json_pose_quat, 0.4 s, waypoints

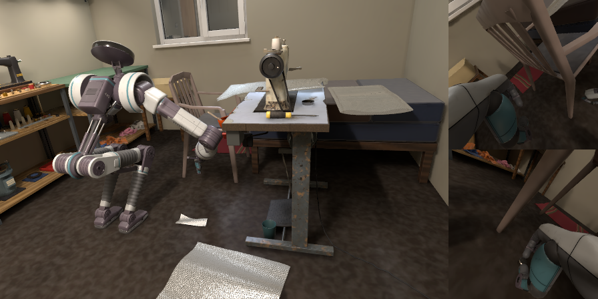R 599 -284 83, -4 7 -100, 87 49 0, 7, tips 24 38 133, 26 76 136, 9 56 79. L 629 51 603, -9 2 -100, -96 25 9, 14, tips 24 -34 133, 26 -82 135, 8 -55 93. Base. Camera -1237 -1278 1132, 85 35 -39, 35 -93 -8
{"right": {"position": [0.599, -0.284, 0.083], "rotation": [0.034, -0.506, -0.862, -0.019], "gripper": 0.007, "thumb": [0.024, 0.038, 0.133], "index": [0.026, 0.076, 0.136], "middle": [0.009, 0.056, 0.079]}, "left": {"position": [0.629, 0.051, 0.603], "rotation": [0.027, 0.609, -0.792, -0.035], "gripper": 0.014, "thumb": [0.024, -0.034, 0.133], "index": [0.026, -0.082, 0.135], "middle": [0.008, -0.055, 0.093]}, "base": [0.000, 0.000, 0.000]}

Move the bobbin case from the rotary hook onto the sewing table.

{"right": {"gripper": 0.000, "thumb": [0.025, 0.044, 0.131], "index": [0.028, 0.069, 0.133]}, "left": {"thumb": [0.024, -0.034, 0.134], "index": [0.025, -0.082, 0.135]}, "base": [-0.010, 0.012, -0.018]}
